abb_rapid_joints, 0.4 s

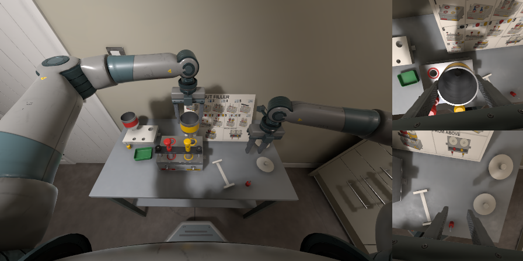R joints 79 58 -90 125 -100 85 -111, 482 -283 154, 0 1 -100, -1 -100 -1, 48. L joints 94 20 -90 100 -87 90 -100, 581 28 264, 0 1 -100, 1 -100 -1, 91. Torso joints 781. Base. Head 0 49. Camera 134 -3 703, 66 0 -75, 0 -100 0
T_ROB_R: MoveAbsJ [79.1,57.5,-90.4,125.2,-100.2,85.1,-111.1], vmax, fine, tool0;
T_ROB_R: g_MoveTo 48.2;
T_ROB_L: MoveAbsJ [93.7,19.9,-90.5,99.8,-87.0,90.3,-99.6], vmax, fine, tool0;
T_ROB_L: g_MoveTo 90.5;
Set_torso [781.0];
Set_base [0.0,0.0,0.0];
Set_head [-0.1,48.7];

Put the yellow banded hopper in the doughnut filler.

T_ROB_R: MoveAbsJ [73.0,67.5,-92.1,119.0,-104.5,77.4,-125.9], vmax, fine, tool0;
T_ROB_L: MoveAbsJ [92.8,18.8,-90.9,100.3,-88.0,89.6,-99.4], vmax, fine, tool0;
T_ROB_L: g_MoveTo 80.6;
Set_base [-0.1,-0.1,0.0];
Set_head [-0.2,48.6];
